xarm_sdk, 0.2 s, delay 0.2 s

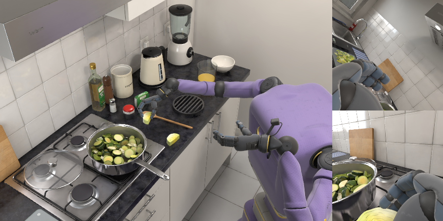R 670 -359 1037, 32 63 -71, 93 -36 9, 31, tips 18 14 106, 26 60 106, 7 60 106. L 450 141 1335, 38 -92 -7, -92 -38 7, 83, tips 17 11 104, 26 -92 107, 7 -92 107. Camera 849 1027 2173, -15 -77 -62, -98 20 -1
right.set_servo_cartesian([669.5, -358.9, 1036.8, 172.7, -44.4, 73.9])
right.set_gripper_position(317)
right.move_thumb(17.7, 13.6, 105.8)
right.move_index(26.3, 60.0, 106.4)
right.move_middle(7.2, 60.0, 106.4)
left.set_servo_cartesian([450.3, 140.7, 1334.6, 136.4, -84.3, -24.0])
left.set_gripper_position(850)
left.move_thumb(16.7, 10.8, 104.2)
left.move_index(26.3, -91.7, 106.6)
left.move_middle(7.2, -91.7, 106.6)

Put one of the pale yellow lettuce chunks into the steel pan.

right.set_servo_cartesian([670.3, -358.4, 1038.0, 172.7, -44.4, 73.8])
right.set_gripper_position(162)
right.move_thumb(16.9, 23.1, 104.7)
right.move_index(26.3, 53.9, 104.8)
right.move_middle(7.2, 56.6, 105.6)
left.set_servo_cartesian([450.0, 140.5, 1334.8, 136.8, -84.3, -24.3])
